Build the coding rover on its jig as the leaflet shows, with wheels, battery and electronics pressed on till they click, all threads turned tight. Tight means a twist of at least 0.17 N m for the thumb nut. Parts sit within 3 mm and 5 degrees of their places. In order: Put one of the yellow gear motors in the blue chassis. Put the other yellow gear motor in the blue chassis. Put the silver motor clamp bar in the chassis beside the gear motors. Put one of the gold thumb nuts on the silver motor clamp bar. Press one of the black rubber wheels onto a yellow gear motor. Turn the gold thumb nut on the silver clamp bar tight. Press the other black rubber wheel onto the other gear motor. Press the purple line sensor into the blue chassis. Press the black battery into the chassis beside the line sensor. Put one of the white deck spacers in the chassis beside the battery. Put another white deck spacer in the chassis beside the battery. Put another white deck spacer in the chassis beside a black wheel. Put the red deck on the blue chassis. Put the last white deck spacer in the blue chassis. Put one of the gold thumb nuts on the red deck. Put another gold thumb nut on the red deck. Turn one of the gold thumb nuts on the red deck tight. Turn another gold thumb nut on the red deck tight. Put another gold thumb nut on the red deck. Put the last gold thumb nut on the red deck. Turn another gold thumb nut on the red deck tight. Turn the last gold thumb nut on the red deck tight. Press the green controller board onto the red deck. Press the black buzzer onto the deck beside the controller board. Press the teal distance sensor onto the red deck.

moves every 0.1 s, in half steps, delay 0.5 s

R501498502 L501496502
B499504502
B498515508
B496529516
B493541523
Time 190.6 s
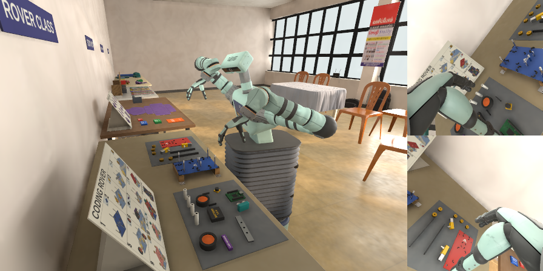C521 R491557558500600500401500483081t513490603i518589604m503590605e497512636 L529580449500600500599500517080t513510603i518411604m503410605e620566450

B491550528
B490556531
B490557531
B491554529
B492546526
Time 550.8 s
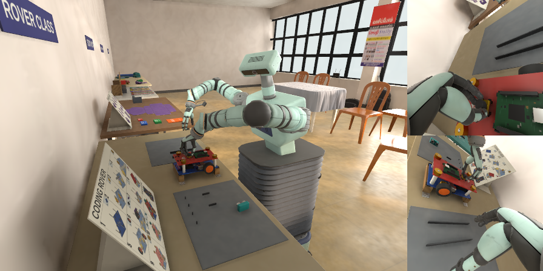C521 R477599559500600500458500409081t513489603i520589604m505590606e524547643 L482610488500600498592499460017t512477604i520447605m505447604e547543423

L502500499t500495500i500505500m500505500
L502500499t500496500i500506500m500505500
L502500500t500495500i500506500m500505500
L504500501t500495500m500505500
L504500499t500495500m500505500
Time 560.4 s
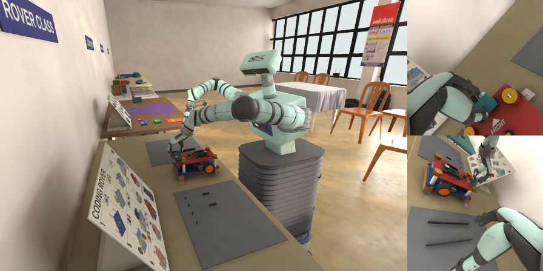C521 R477599559500600500458500409081t513489603i520589604m505590606e524546643 L467610482501600503595498532018t513477605i520446606m506446605e538543435

Lt505461479i497521491m499519491
L502504500t506458475i496523490m499521489
Lm498521489
L503508503t506458474
L504512501
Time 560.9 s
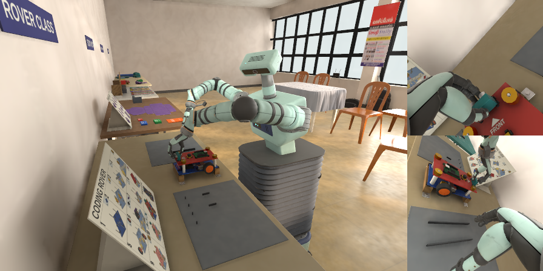C521 R477600559500600500458500409081t513489603i520589604m505590606e524547643 L467611482501600503595498532017t514477604i520446605m506447605e538543435

L504516501
L502520500
L502522500t505459475m500522488
L504524501
L504524501
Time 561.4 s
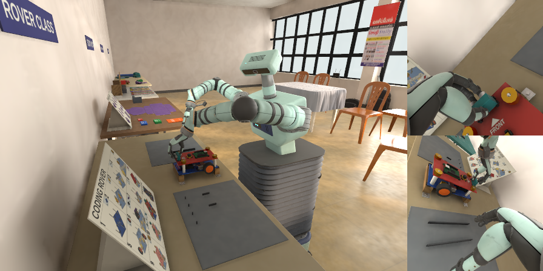C521 R478599559500600500458500409081t513489603i520589604m505590606e524546643 L467611482501600503595498532016t514476604i523447605m504447605e538543435

hold
hold
L502510500t502476491i496511496m500511495
L502498499500500500500t501500500i500501500m500501500
L502496499t500501500i500499500m500499500
L504496501t500501500i501498500m500498500
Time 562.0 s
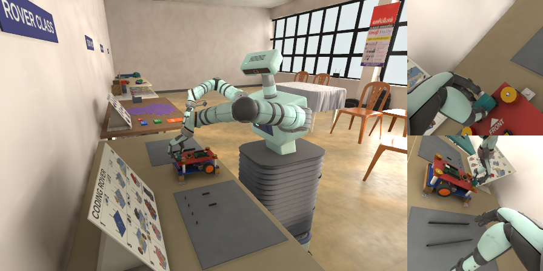C521 R478599559500600500458500409081t513489603i520589604m505590606e524547643 L467611482500600503595499532016t513476604i523447605m504447604e538544435

Lt500500499i501497500m500497500
L504492499t500501500i501497500m500497500
L504482499t500507500i500491500m500491500
L504470499t500503500i498495500m501495500
L510454492500504500500t500507500i497492500m501491500
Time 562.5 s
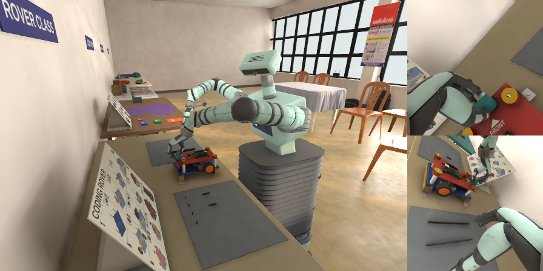C521 R477600559500600500458500409081t513489603i520589604m505590606e524547643 L467611482500600503595499532021t513480604i523446605m504446605e538544435

L523442481500508500500t500510500i497490500m501488500
L547452458500516500500t500515500i498485500m501484500
L571470437500526500500t500517500i499483500m500482500
L589486423500534500500t500518499i499485500m500482500e590500409
L597496415498536500500t500514499i500489499m500487500
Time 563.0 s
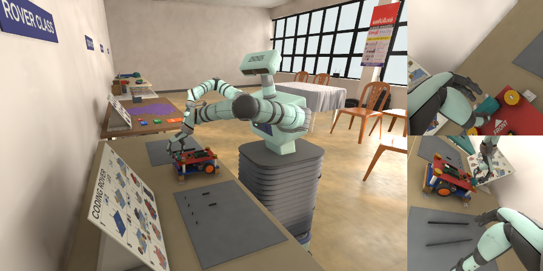C521 R477599559500600500458500409081t513489603i520589604m505590606e524546643 L468605482500600503595499531033t513484604i522438605m505438605e540540434

L599498413498538500500i500492499
L599498413498538500500i500495499
L601500414499538498500
L599500415499538498500
L594498418498536500500
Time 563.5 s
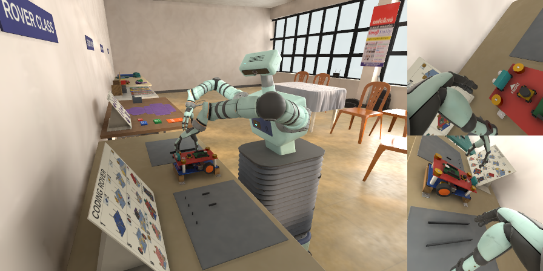C521 R477599559500600500458500409081t513489603i520589604m505590606e524547643 L487598464500600502600500506080t513507604i520416605m505413605e562537412

L586500424498532500500
L565506444499524498500
L542512465500516498500
L519508482500508498500
L505502495
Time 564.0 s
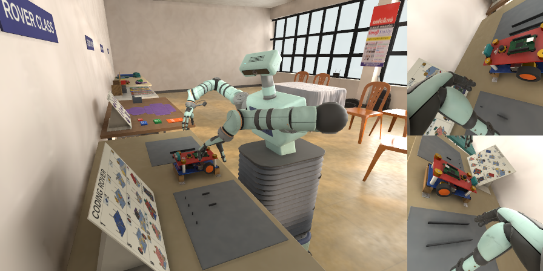C521 R477599559500600500458500409081t513489603i520589604m505590606e524547643 L514598441499600501596501470080t513511603i520411604m505411605e601542398

hold
hold
hold
hold
hold
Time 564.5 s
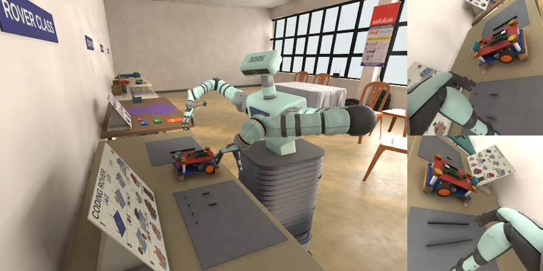C521 R477599559500600500458500409081t513489603i520589604m505590606e524547643 L524600432500600500591500458080t513511603i520411604m505411605e613543399

hold
hold
hold
hold
hold
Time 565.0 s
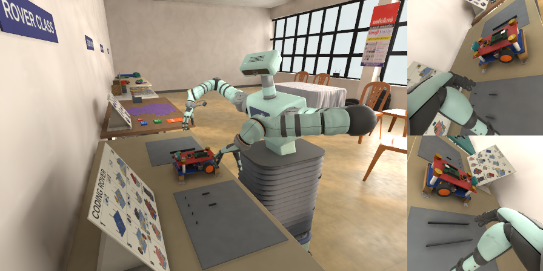C521 R477599559500600500458500409081t513489603i520589604m505590606e524547643 L524600432500600500591500458080t513511603i520411604m505411605e613543399

hold
hold
hold
hold
hold
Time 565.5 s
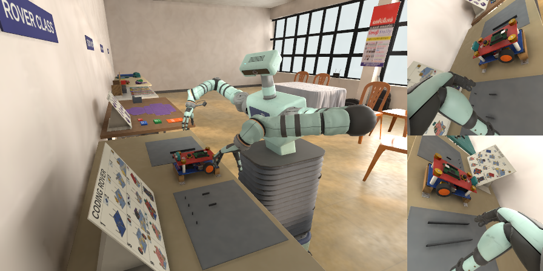C521 R477599559500600500458500409081t513489603i520589604m505590606e524547643 L524600432500600500591500458080t513511603i520411604m505411605e613543399

done
